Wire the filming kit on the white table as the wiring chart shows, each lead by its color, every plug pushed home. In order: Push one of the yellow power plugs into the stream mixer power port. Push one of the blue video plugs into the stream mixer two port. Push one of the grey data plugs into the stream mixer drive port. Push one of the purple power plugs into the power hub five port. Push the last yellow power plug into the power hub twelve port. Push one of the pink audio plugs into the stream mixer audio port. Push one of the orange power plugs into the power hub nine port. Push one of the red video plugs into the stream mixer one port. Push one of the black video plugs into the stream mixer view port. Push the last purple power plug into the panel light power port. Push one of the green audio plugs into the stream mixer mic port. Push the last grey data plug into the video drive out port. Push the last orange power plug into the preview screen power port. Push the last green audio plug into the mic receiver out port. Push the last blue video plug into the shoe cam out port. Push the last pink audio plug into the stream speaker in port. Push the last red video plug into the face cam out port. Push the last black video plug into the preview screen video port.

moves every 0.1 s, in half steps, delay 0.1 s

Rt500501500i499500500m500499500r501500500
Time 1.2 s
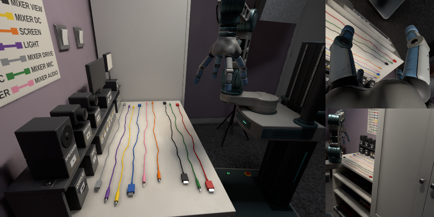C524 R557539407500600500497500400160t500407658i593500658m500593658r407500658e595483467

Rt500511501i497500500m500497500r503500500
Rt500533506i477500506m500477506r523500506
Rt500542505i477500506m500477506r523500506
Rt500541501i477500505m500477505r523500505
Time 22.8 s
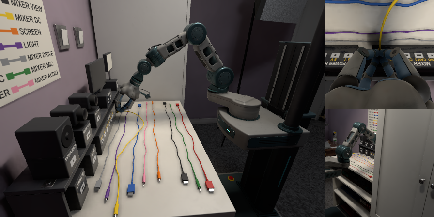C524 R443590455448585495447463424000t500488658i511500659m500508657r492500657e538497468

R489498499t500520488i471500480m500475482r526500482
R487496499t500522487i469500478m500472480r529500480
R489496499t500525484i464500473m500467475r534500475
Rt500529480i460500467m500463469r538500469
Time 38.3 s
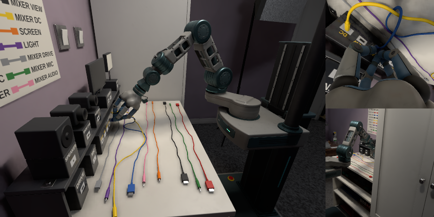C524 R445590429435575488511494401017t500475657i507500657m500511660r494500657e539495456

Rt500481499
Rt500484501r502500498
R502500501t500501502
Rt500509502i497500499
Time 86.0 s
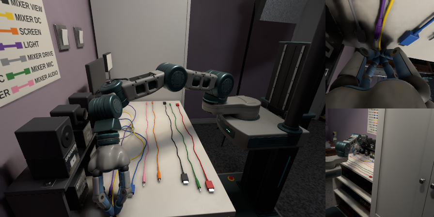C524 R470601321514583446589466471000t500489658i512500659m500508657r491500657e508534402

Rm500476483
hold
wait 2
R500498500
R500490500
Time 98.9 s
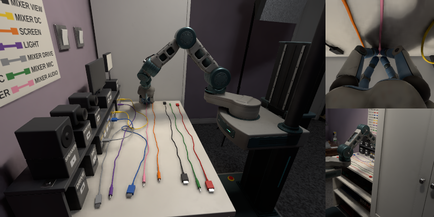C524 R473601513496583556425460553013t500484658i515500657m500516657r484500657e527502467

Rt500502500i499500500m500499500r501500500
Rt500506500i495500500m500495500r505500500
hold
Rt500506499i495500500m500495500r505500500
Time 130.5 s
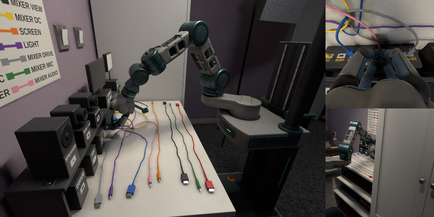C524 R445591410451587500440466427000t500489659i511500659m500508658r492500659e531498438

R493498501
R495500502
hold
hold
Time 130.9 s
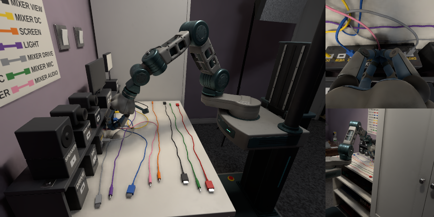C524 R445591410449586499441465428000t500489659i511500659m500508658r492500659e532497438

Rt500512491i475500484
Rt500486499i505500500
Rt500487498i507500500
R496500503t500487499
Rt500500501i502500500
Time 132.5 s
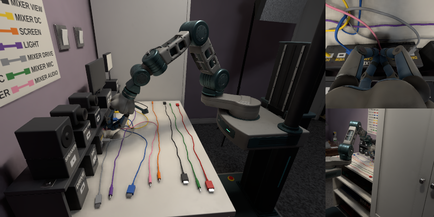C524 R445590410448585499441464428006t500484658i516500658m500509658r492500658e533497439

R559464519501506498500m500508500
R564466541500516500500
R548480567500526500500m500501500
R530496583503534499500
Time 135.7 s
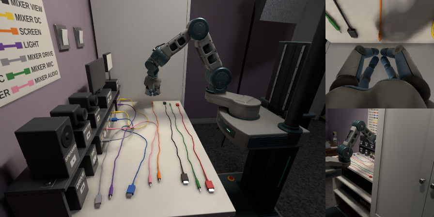C524 R483589516494583556424460551014t500484658i516500658m500516657r483500657e540493470

R500536500
R501522498e494514504
R500520500
R500512500
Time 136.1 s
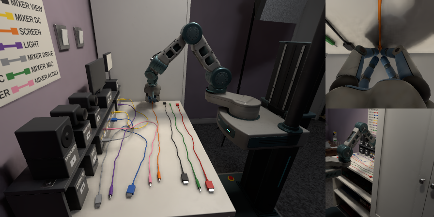C524 R483600516495583556425460552014t500484658i516500658m500516657r483500657e534497470

hold
hold
hold
Rt500505500i495500500m500495500r505500500
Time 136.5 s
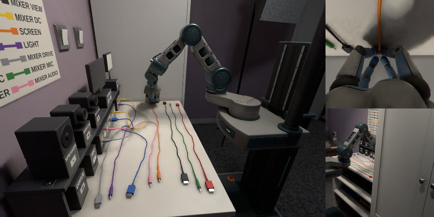C524 R483601516495583556425460552013t500484658i516500658m500516657r483500657e534498470

hold
Rt500506500i494500500m500495500r505500500
Rt500507499i493500499m500495500r505500500
Rt500508499i492500499m500495500r505500500
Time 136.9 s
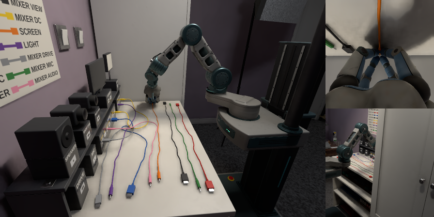C524 R483601515495583556425460552007t500486659i514500659m500512658r487500658e534498470

Ri491500498m500494499r506500499
Rt500512494i485500492m500488494r512500494
R500504504t500527483i463500475m500467477r533500477
Rt500537471i449500454m500453457r547500457
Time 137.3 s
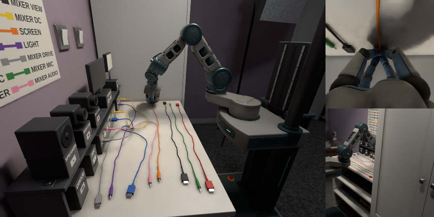C524 R483601515495583556425460552003t500488660i513500660m500510659r489500659e534498470

Rt500540467i447500447m500451450r549500450
hold
Rr548500451
Rm500453451
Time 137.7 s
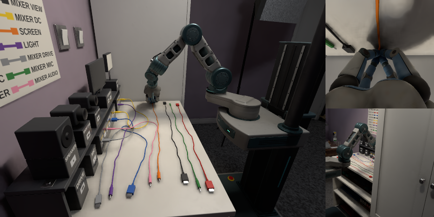C524 R483601515495583556425460552000t500489659i512500660m500507657r491500658e534498470

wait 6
R501496503
R501486503
R499468502t500538470i448500451m500454455r547500455
R500458500t500534475i453500460m500460464r541500464
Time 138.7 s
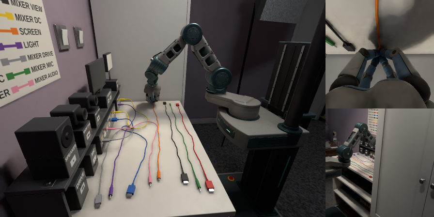C524 R483599516495583556425461552000t500489659i512500660m500507657r491500658e535497470

R500470500t500529480i459500469m500466472r535500472
Rt500524485i467500477m500473480r528500480
Rt500523486i468500479m500474482r527500482
hold
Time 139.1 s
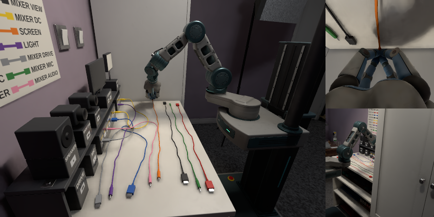C524 R483594516495583556425460552000t500489660i512500660m500508658r491500658e538495470

hold
R494480495500490500500
R485464489500478500500
R480470486500470500500
R475488484499464497500
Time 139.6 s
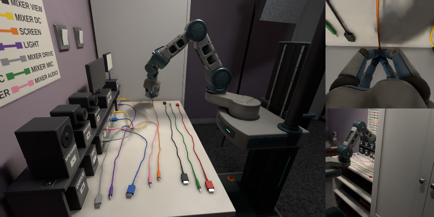C524 R481590515491583555421460546000t500489660i512500660m500508658r491500658e540493470

R473498483499462497500r528500481
R475500484498462499500t500527483i463500473m500468476r533500476
R475500482498462499500t500530480i458500468m500464471r537500471
R475500482500462500500t500533476i454500462m500460465r541500465
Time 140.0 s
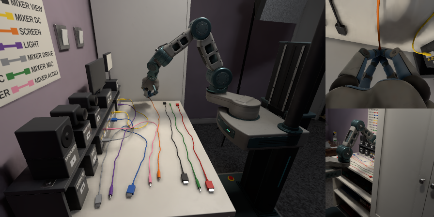C524 R476589511478583550411462524000t500489660i512500660m500508658r491500658e544491471

R475500484500462500500t500536473i451500456m500457460r544500460
R475498484498462499500i451500457m500457461
R475498484498462499500i451500456m500457460
R475498484498462499500t500539469i448500450m500454454r547500454
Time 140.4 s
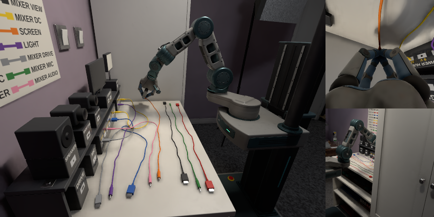C524 R470589507465584542407463498000t500489659i512500660m500507657r491500658e548490473

R475500484498462499500t500540467i447500446m500453451r549500450
R474500485497462501500
R475500484497462501500i447500447r548500451
R474498485498462499500t500537471i449500453m500456457r545500457
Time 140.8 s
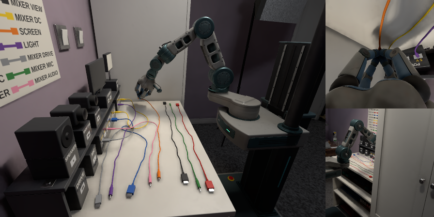C524 R464589503456584530411463473000t500489659i512500660m500507657r491500658e549490476

R473498483498460499500t500540468i447500447m500453452r548500451
R475500484498462499500t500536472i451500455m500457459r544500459
R474500485498462499500t500534475i453500459m500459463r542500463
R472500485500462500500i453500460m500460464
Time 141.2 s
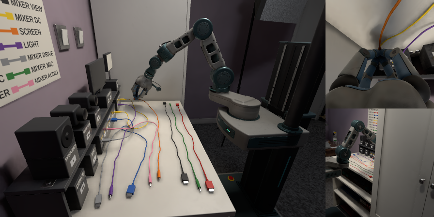C524 R458588499450585516422463449000t500489659i512500660m500507657r491500658e549491480

R466502484500462500500t500529481i459500469m500466473r536500472
R457504484498464499500t500531478i456500465m500463469r539500468
R442510486498476499500t500528482i461500471m500467475r535500474
R438514491499488502500t500531478i456500465m500463469r539500468
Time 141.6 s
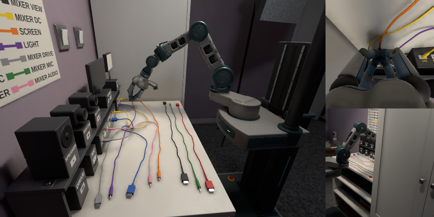C524 R450589495448585501439464430000t500489659i512500660m500507657r491500658e545495484

R451510492499496502500t500527483i462500473m500468476r533500476
R470502497i463500473m500469477r532500476
R484498497t500526483i463500474r532500477
R489500499t500523486i468500479m500474482r528500481
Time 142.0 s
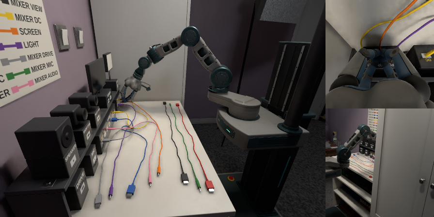C524 R440591494448585498442463427000t500489660i512500660m500507657r491500658e536500484

R489500499
R490498498
R491498496
R488498497t500525484i465500476m500471479r530500478
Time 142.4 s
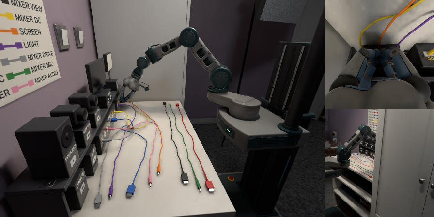C524 R438591493448585498442463427000t500489660i512500660m500508658r490500658e535501484

Rt500528482i461500471m500466474r535500474
Rt500531478i456500465m500462469r539500468
Rt500535475i453500459m500459463r543500462
Rt500537471i449500453m500455457r546500456
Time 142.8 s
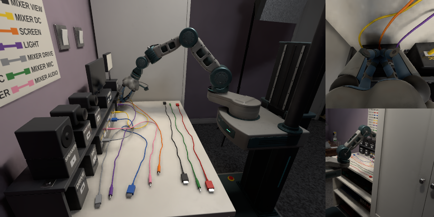C524 R438591493449586498442464427000t500489659i512500660m500507657r491500658e534501484

Rt500540467i447500446m500453451r549500450
R490498498
R488498497
R485496495
R483496494
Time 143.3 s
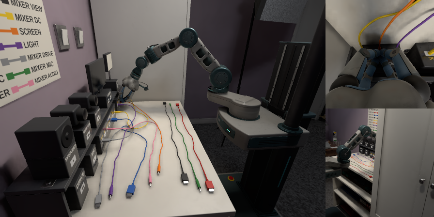C524 R437591493449586498442464427000t500489659i512500660m500507657r491500658e534501484

R480496495
R478496494
hold
R481496493
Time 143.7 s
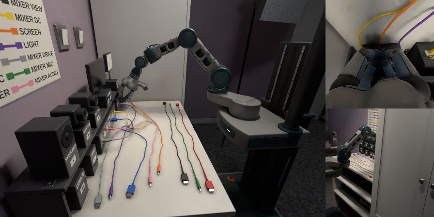C524 R436590493449586498441464427000t500489659i512500660m500507657r491500658e533502484

R491498496
R499500497e508502506
R503500499
R503500499
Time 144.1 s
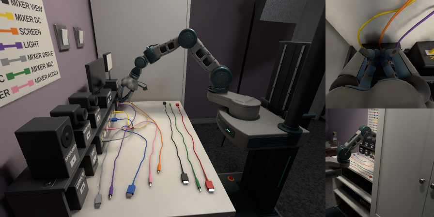C524 R436591493448586499442464427000t500489659i512500660m500507657r491500658e533502484

Rt500536472i451500455m500457460r545500459
Rt500531478i456500465m500463469r539500468
Rt500526483i463500473m500470477r532500476
Rt500511493i484500492m500467475r535500474
Rt500486500i500500499
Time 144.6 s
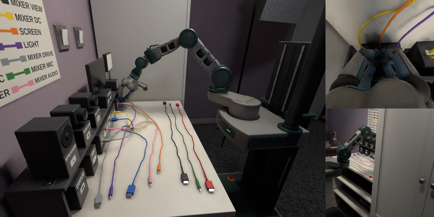C524 R436591493448585498442463427000t500489659i512500660m500507657r491500658e534502484

Rt500487498i499500500
Rt500487498i500500499
Rt500499500i500500499
Rt500505500i501500498m500467474
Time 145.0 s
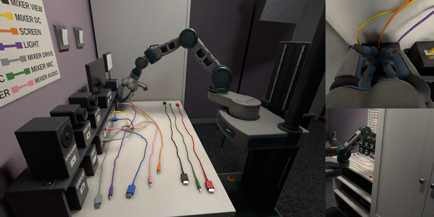C524 R436591493448585498443463427011t500477657i514500660m500507657r491500658e534502484

Rt500507500
Rt500505499
Rt500503500i500500499
hold
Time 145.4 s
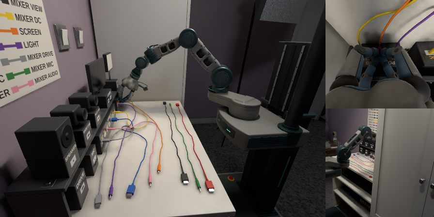C524 R436591493448585498442463427004t500484657i516500659m500507657r491500658e534502484

Ri500500499
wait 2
R510488502
R523474502
R553464505503504499500
R579464506505510498500
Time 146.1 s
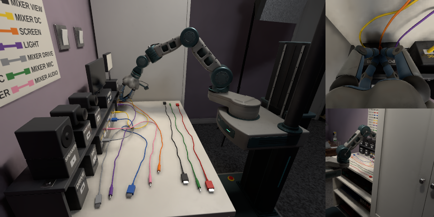C524 R439588494448585498442463427004t500484658i516500658m500507657r491500658e536500485

R590476507508518497500
R590490505511526494500
R590498505514532493500
R590498505516534494500
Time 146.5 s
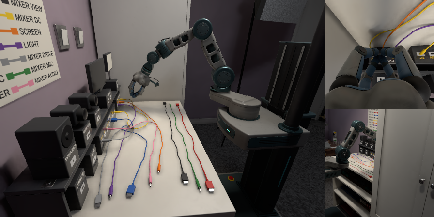C524 R456583495449586510433468433004t500484658i516500658m500507657r491500658e551491481

R590498505517532492500
R588498506517532492500
R588498506516534494500
R588498506516534494500
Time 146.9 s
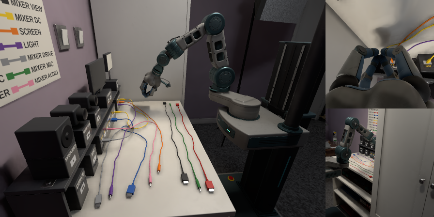C524 R476582497457585530418478447004t500484658i517500658m500507657r491500658e562486475

R588500506515534492500
R588500506515534492500
R588500506517534492500e513500491
R588498506517532492500e509504495
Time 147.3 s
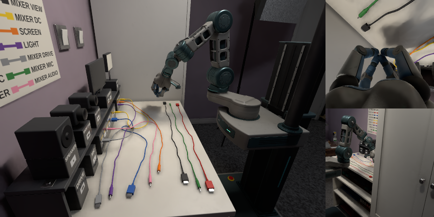C524 R495582499470583548407485467004t500484658i517500658m500507657r491500658e568484471

R589498509516534494500e507506494
R585502507516532494500e502506492
R572520512513528495500e496514485
R554536517509522495500e483518485
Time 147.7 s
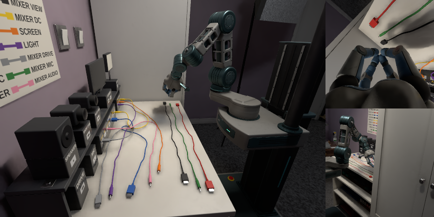C524 R514581501486577562401492488004t500484658i517500658m500507657r491500658e570484470

R531530514504514495500e481514489
Re493506497
R503500499
hold
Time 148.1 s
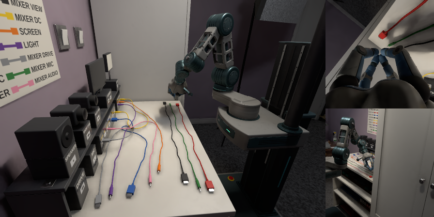C524 R521586504494574567400494498004t500484658i517500658m500507657r491500658e568487468

hold
Rt500483500i489500497m500502500r504500497
hold
hold
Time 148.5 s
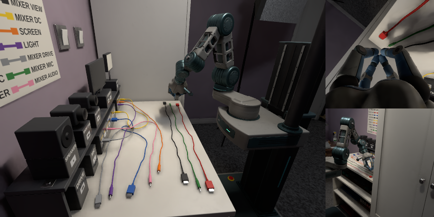C524 R522586504494574567400494498009t500480658i515500658m500508658r490500658e568487468

Rm500499499
Rt500499500
hold
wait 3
R499538502
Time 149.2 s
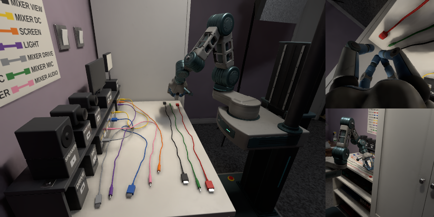C524 R522586503494574567400494498027t500467658i509500656m500513659r491500657e568487468

R500572504500502500500
R501564503
R500536500
R501522498
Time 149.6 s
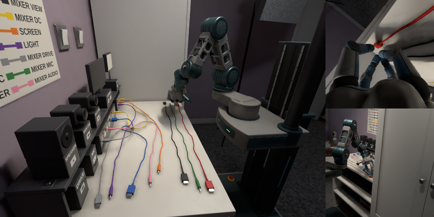C524 R521598504495574567400495499027t500467658i509500656m500513659r491500657e560491465

R500520500
R500512500
R502504501
hold
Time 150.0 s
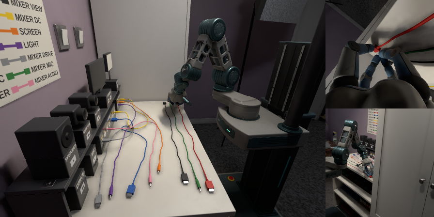C524 R522601504495574567400494499027t500467658i509500656m500513659r491500657e557493463

hold
Rt500506500i497500501m500492498r503500501
hold
Rt500506500
Rt500507499
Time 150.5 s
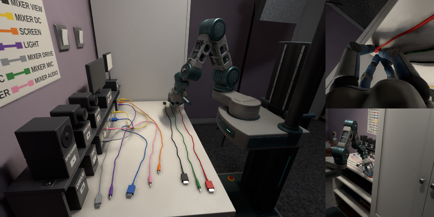C524 R522601504495574567400494499023t500471658i508500658m500513660r491500659e558493463

Rt500507499
Rt500502499r504500498
Rt500515493i477500486m500472483r524500485
Rt500528484i460500467m500455464r541500466
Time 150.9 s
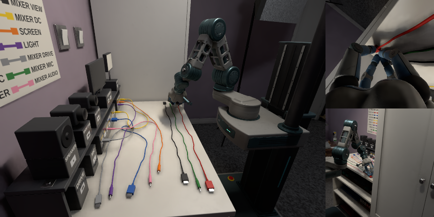C524 R522601504495574567400495499020t500473658i508500659m500513660r492500659e558493463

Rt500537475i451500449m500446445r550500448
Rt500536476m500447446r549500449
Ri453500450
hold
R499494502
